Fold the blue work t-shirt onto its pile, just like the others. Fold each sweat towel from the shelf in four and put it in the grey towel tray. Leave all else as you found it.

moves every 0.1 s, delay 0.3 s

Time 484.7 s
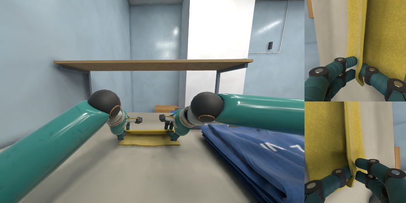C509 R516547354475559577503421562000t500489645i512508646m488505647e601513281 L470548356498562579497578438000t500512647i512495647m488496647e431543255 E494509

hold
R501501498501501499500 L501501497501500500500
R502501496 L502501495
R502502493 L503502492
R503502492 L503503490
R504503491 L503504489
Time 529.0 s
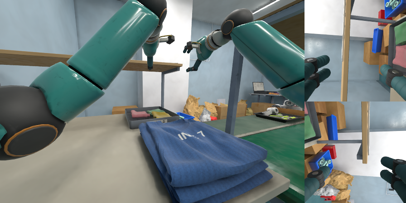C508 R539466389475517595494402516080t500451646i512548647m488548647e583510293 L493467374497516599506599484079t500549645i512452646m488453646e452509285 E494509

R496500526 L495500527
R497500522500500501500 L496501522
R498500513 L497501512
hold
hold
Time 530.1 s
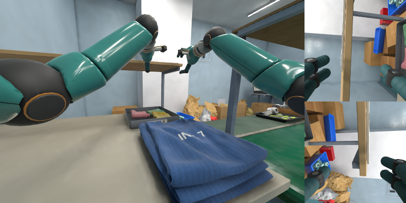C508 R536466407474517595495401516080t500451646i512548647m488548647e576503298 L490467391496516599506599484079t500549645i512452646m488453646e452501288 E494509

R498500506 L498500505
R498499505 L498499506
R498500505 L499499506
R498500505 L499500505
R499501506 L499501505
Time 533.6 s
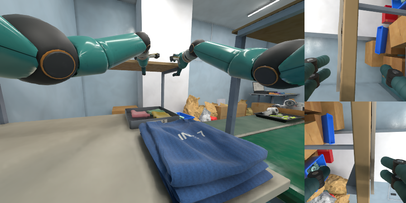C508 R529467427474517595494402516080t500451646i512548647m488548647e563488306 L483469412496516599506599484079t500549645i512452646m488453646e453486292 E494509

R498504504 L498504504
R498503504 L498504504
R499504504 L499503504
R499503503 L499503503
hold
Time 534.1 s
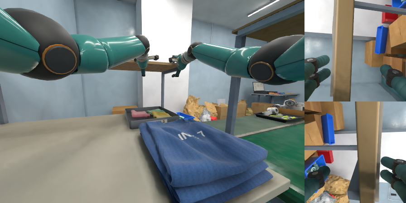C508 R528469429474517595494402516080t500451646i512548647m488548647e561486306 L483471414496516599506599484079t500549645i512452646m488453646e454485293 E494509

hold
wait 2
R501501500 L500501501
hold
R500502500 L501501500
R500502500 L501502499
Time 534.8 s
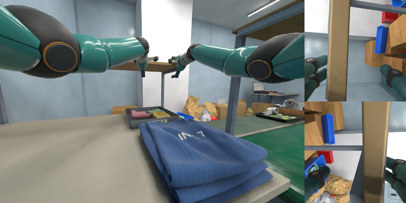C508 R528470430474517595494402516080t500451646i512548647m488548647e561486306 L482472415496516599506599484079t500549645i512452646m488453646e454484293 E494509

R500502500 L500503500
R500502500
Ri500499500m500499500 L500502500
hold
R501501498 L501502498
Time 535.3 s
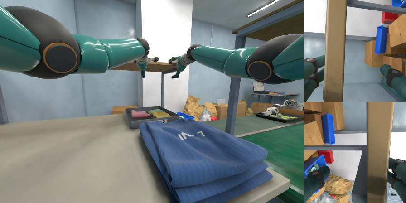C508 R528471430474517595494402516081t500451646i512549647m488549647e561486306 L482472415496516599506599484080t500549645i512452646m488451646e454484293 E494509

R501502496 L501502496i500501500
R502501495 L502502495m500502500
R502501494i500497500m500498500 L502502494i500502500m500503500
R503501493m500497500 L503501493
R503501492i500497499m500497499 L503501492i500503501m500505501
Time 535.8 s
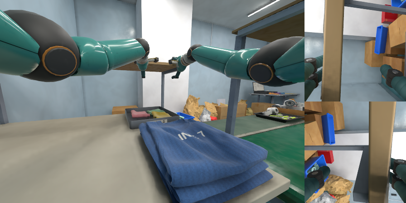C508 R528471429474517595494402516082t500451646i512550647m488550647e562488306 L483473414496516599506599484082t500549645i512450646m488450646e454487292 E494509

R503501492i500496499 L503502492i500504501
R503501492m500497500 L503502492
R503501492i500496500m500496500 L503502492m500506500
R503501492 L503502492i500505500
R503501492 L503502492m500507500
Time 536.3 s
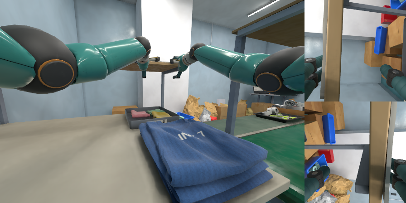C508 R530471424474517595494402516081t500451646i512549646m488549646e566493304 L484473409497516599506599484082t500549645i512450647m488450647e453492291 E494509

R503501492i500496501 L503502492
R503501492 L502502491499499501500i500505500
R503501493i500495501 L502502492m500507500
R503501494m500496501 L503502493
R502501494 L502502494i500505499m500507499
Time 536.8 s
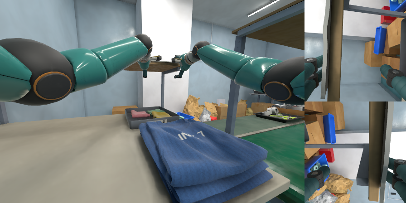C508 R531471420474517595494402516081t500451646i512549646m488549646e569498302 L486473405496516599506599484081t500549645i512451647m488450647e453496290 E494509

R501502495 L502502496
R501502497i500496500 L501502497m500507499
Li500505500m500507500
hold
Rm500496500
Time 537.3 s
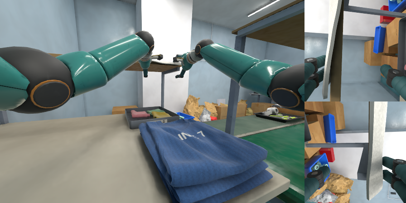C508 R532471417474517595494401516080t500451646i512548647m488548647e571500301 L487472402496517599505599484080t500549645i512452646m488452646e453498289 E494509

hold
Ri500495499
R501500501t500501500i500499500m500498500 L500502501t500499500i500503500m500504500
R501497501t500506500i500496500m500495500 L500498501t500494500i500506500m500506500
R501495500t500504500i500495500 L501496500t500496500i500505500m500501500
R501495499t500503500 L501496498t500496500
R501496497t500502500i500495500m500495500 L501497496i500503500m500504500
R501497496i500495500m500495500 L501497496m500503500
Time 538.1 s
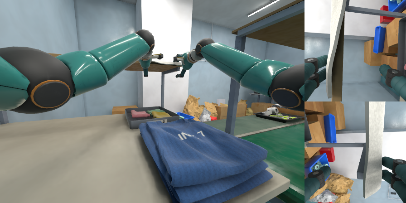C508 R533470417474518595494402517073t500455646i512545647m488545647e571499301 L487471402496517598505598483073t500545645i512455646m488454646e453497290 E494509

R501498496t500502500i500495500m500495500 L502497496t500496500i500505500m500506500
R501498497t500504500i500495500m500495500 L502498496t500495500i500505500m500505500
R501498497t500504500i500495500m500495500 L501498496t500495500i500505500m500505500
R501497497t500504500i500495500m500495500 L501498497t500495500i500505500m500505500
R501498497t500505500i500495500m500495500 L501498498t500495500i500505500m500505500
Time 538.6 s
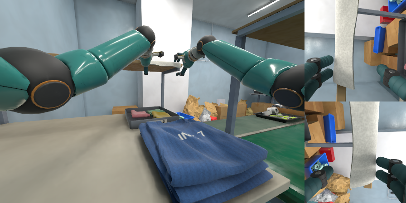C508 R533469415474517595494402516065t500457646i512539647m488539647e572500301 L488470400496517598505598483065t500541645i512460646m488459646e453498289 E494509

R500498498t500505500i500496500m500496500 L501498499t500495500i500505500m500505500
R500499500t500505500i500495500m500495500 L500498499t500495500i500505500m500505500
R500498500t500505500i500496500m500496500 L500498500t500495500i500505500m500505500
R500498500t500505500i500495500m500494500 L500498500t500495500i500504500m500505500
R500498500t500505500i500495500 L500498500t500496500i500504500m500504500
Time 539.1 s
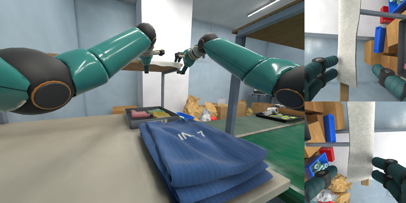C508 R534467414474517595494402516051t500464646i512533647m488533647e572500301 L488469398496517598505598483051t500534645i512467646m488466646e453498289 E494509

R500498500t500506500i500495500m500494500 L500498500t500495500i500504500m500505500
R500498500t500506500i500495500 L500498500t500496500i500504500
R499498500t500506500i500495500m500495500 L500498500t500495500i500504500m500504500
R499498500t500503499i500498499m500498499 L500498500t500496500i500504500m500504500
R500498500t500508497i500494498m500493498 L500498500t500495500i500504500m500504500
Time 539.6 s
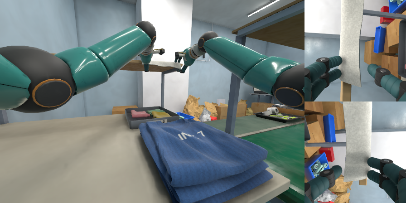C508 R534466414474517595494402516034t500473646i512525647m488525647e572499301 L488468398496517598505598483036t500526645i512473646m488472646e453497289 E494509

R500498501t500513496i500490497m500489497 L500498500t500496500i500504500m500504500
R500498501t500514495i500489497m500488497 L500498500t500495500i500504500m500504500
R500498500t500511497i500491498m500491498 L499498500t500496500i500504500m500504500
R500498500t500507498i500493499m500493498 L499498500t500495500i500504500m500510500
R500498500t500505499i500494499m500494499 L500498500t500496500i500504500m500504500
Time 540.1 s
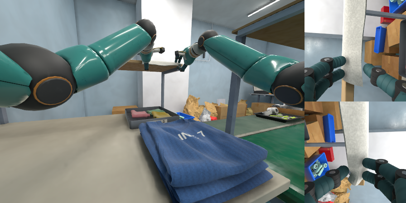C508 R533465414474517595494402516011t500486642i512515644m488514644e572498301 L488466398496517598505598483025t500520645i512479646m488477646e453496290 E494509

R500498500t500505499i500494499 L501498500t500495500i500504500m500505500
Rt500505499i500494499m500495499 L500498500t500496500i500504500m500505500
R500498500t500506499i500495499m500494499 L500498500t500495500i500504500
R500498500t500506498i500495499m500493498 L500498501t500495500i500504500m500505500
R500498500t500507498i500495499m500492498 L500498501t500495500i500504500m500505500
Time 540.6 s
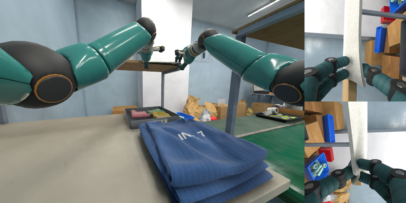C508 R533464414474517595494402516001t500492641i512509644m488510644e572497302 L488465398496517598505598483012t500513645i512484646m488484647e453495290 E494509

Ri500494498 L500499500t500495500i500504500m500505500
Rt500508497m500492497 Lt500495500i500504500m500506500
Ri500494498m500491497 Lt500495500i500504500m500506499
Lt500495500i500505500m500507499
Ri500493498 Lt500495499i500506500m500508499
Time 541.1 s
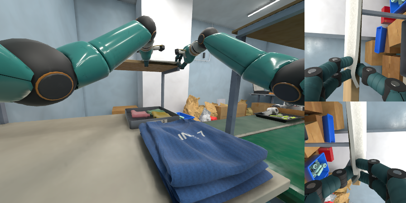C508 R533463414474517595494402516000t500492642i512508644m488509645e572497302 L488464398496517598505598483000t500507646i512489647m488490647e454495290 E494509

Rt500509496i500493497 Lt500498499i500507500m500503499
Rm500491496 Li500508499
Rm500490496 Li500509498
Lt500489495i500508496m500510496
Lt500484492i500511494m500514494
Lt500480490i500514493m500517493
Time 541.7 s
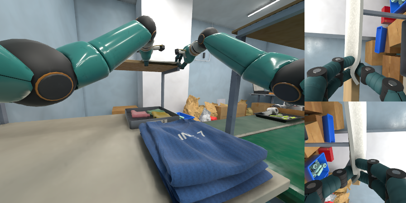C508 R533463414474517595494402516000t500492643i512507645m488509645e572497302 L488464398496517598505598483000t500507647i512492649m488490648e453495290 E494509

hold
R501499499 L500500500i500514493
R502498496 L501499497
R503496493499500500500 L502497493
R503495490 L503495490499500499500
R504493487499500500500 L504493487
R505493485 L505492484
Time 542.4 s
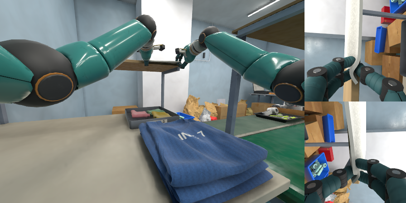C508 R534462412474518595494402517000t500492643i512507645m488509645e573497302 L488464397496517598505598483000t500506647i512493648m488493648e454495290 E494509

R505492483499500500500 L505492482499500500500
R505493481 L505492482499500499500
R505493481499500499500 L506493481499500499500
R505494481498500499500 L506494481
R505495480 L506495480498500500500
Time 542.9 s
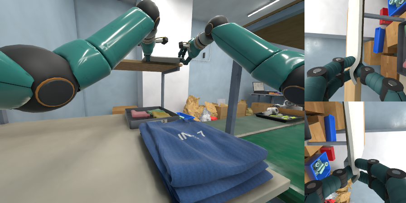C508 R537458403474519595494402518000t500492643i512507645m488509645e577499300 L491460388496519598506598482000t500506647i512493648m488493648e455497289 E494509

R505496480498500500500 L505496480498500499500
R504496480497500499500 L505496479498500499500
R504495479497499499500 L504496479497500499500e502500499
R504496478497499499500 L504496479497500499500
R503497478497500499500 L503497479497500499500
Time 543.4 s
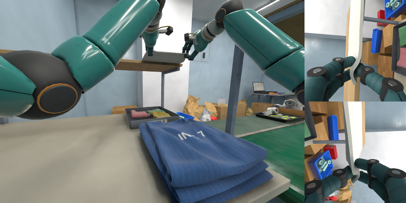C508 R540456393474523594493403522000t500492643i512507645m488509645e582500298 L494457377497521598508597479000t500506647i512493648m488493648e457499288 E494509

R502498479 L503498479497500499500
R502498480498500499500 L502498479497500499500
R502498480497500499500 L502499480497500499500
R501500481496500499500 L502500481497500499500
R501503482496500499500 L501503482496500499500
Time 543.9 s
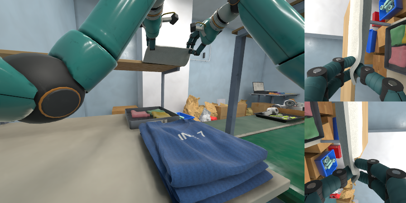C508 R542454380475528593491404526000t500492643i512507645m488508645e586500296 L496456365498527596509596473000t500506647i512493648m488493648e459500287 E494509

R500506483495500499500 L500506483496500499500
R499510483495500499500 L499509483496499499500
R499512484496500498500 L499512484496499499500
R499513486496500498500 L499514486496500499500
R498512488496500499500 L499513488496500499500
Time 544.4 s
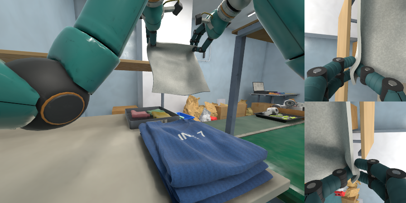C508 R542457371475535590490406533000t500492643i512507645m488508645e589500295 L496458356498533594511594468000t500506647i512493648m488493647e462503285 E494509

R498511490 L498511490497500499500
R498509492498499499500 L499509492498500499500
R499506495 L499507495
R500503498499500500500
hold
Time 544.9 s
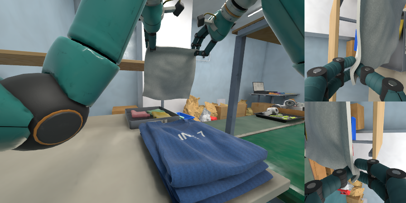C508 R541463364476540588487408538000t500492643i512507645m488508645e590503293 L495465349499539592513592462000t500506647i512493647m488493647e462507282 E494509

R500500500
L500500500
hold
hold
hold
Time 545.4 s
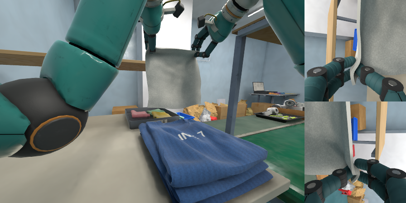C508 R541464364476541588487409539000t500492643i512507645m488508645e590504293 L495465349499539592513592462000t500506647i512493647m488493647e462508282 E494509

B500501502
B499506510
B497513521
B494521533
B493527542
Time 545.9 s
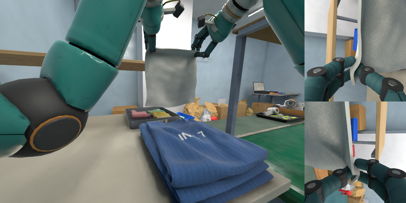C508 R539464364475541588487409539000t500492643i512507645m488508645e588504293 L494465349498539592513592462000t500506647i512493647m488493647e460508282 E494509

B492530548
B491531550
B491531550
B492528547
B493524539
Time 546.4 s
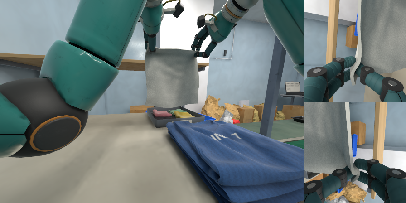C508 R534466363473541587486409538000t500492643i512507645m488508645e585505293 L488467346496539592514591462000t500506647i512493647m488493647e457510278 E494509

B495518529
B498510517
hold
hold
hold
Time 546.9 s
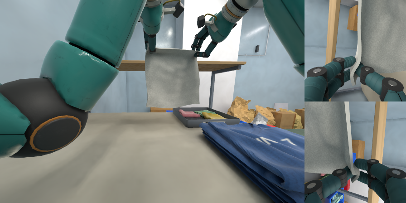C509 R541465363476541588487409539000t500492643i512507645m488508645e591505292 L495467348499539592513592462000t500506647i512493647m488493648e462510282 E494509

hold
hold
hold
hold
hold
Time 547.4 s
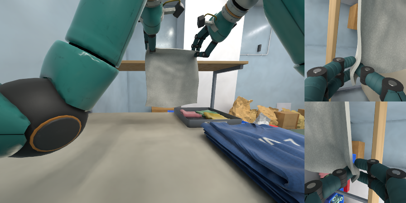C509 R543465363477541588488409539000t500492643i512507645m488508645e592505291 L497467348500539592513592462000t500506647i512493647m488493648e463510282 E494509

hold
hold
hold
hold
hold
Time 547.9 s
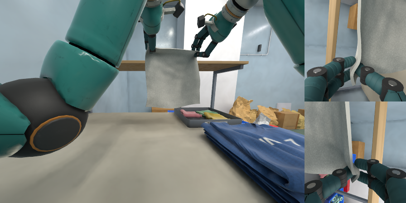C509 R543466363477541588488409539000t500492643i512507645m488508645e592505291 L497467348500539592513592462000t500506647i512493647m488493648e464510282 E494509

hold
hold
hold
hold
hold
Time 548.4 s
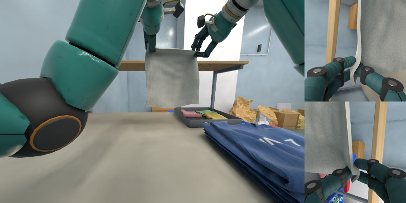C509 R543466363477541588488409539000t500492643i512507645m488508645e592505291 L498467348500539592513592462000t500506647i512493647m488493648e464510282 E494509

hold
hold
hold
hold
hold
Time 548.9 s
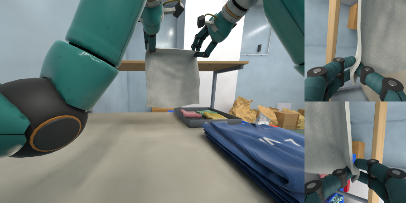C509 R543466363477541588488409539000t500492643i512507645m488508645e592505291 L498467348500539592513592462000t500506647i512493647m488493648e464510282 E494509

hold
hold
hold
hold
R499502499 L499502500
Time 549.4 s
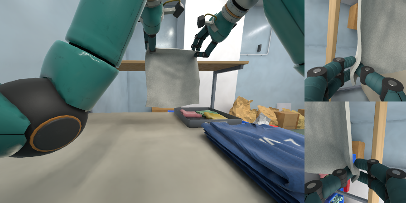C509 R543466363477541588488409539000t500492643i512507645m488508645e592505291 L498467348500539592513592462000t500506647i512493647m488493648e464510282 E494509

R497505497499501500500 L497505500499501500500
R496508496498502500500 L495507499498502500500
R494509495498503500500 L493509499498503500500
R493511494498504499500 L493511499498504500500
R493512493498504499500 L492512499497504499500
R493513493497503499500 L492513499497503499500
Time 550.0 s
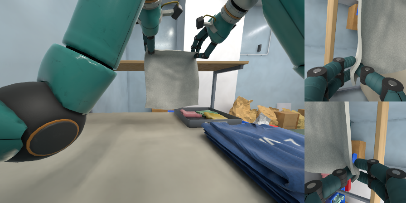C509 R542468362478542588489409541000t500492643i512507645m488508645e591506291 L496469348502540592512591460000t500506647i512493647m488493648e462512281 E494509

R492513493497503500500 L492513499497503500500
R492514493497504500500 L492514499497504500500
R492514493497504499500 L491513499497504500500
R493513493497504499500 L491513500497504499500
R493513493497504500500 L492513499497504499500
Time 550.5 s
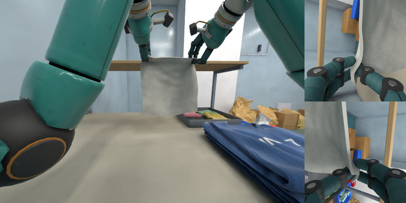C509 R538475358485546587491411545000t500492643i512507645m488508645e588509291 L492476347508545589510589455000t500506647i512493647m488493647e458518279 E494509

R492513493497504500500 L492514499497504500500
R492513493497504499500 L491513499498503500500
R492513493497504499500 L491513499498503500500
R493514493497504499500 L492513499497504499500
R493514492497504499500 L492513500497504499500
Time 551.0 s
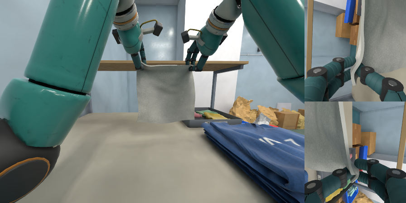C509 R534482354492551586494414551000t500492643i512507644m488508645e584511292 L488483347515549586507586449000t500506647i512493647m488493647e454523276 E494509

R493513493498503500500 L492513500497504500500
R493513493498504500500 L492513499497504500500
R492513493497504499500 L492513499497504500500
R492511494497503499500e502493503 L492511499498503500500
R494510495498503500500e512485504 L493509499498503500500
